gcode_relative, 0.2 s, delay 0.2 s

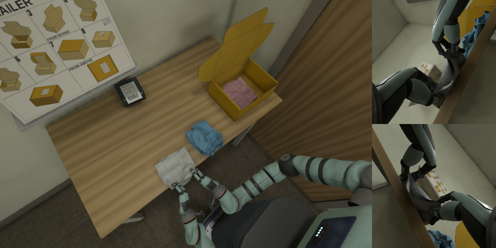R 461 19 18, 88 -12 -46, 47 25 85, 0, tips 16 52 100, 17 67 105, 4 34 103. L 477 126 20, 88 -13 -45, -38 37 -85, 2, tips 14 -28 106, 20 -43 106, 3 -42 106. Base. Camera 384 190 897, 28 -31 -91, -70 -72 3

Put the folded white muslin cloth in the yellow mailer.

T1 G91 G1 X0.1 Y2.1 Z0.3 A0.5 B0.0 C0.5 S19.6
T1 M100 (thumb) 0.8 -16.8 0.3
T1 M100 (index) 0.0 -3.1 0.0
T1 M100 (middle) -0.1 13.2 -0.1
T2 G91 G1 X0.0 Y0.0 Z0.0 A0.0 B0.0 C0.0 S0.0
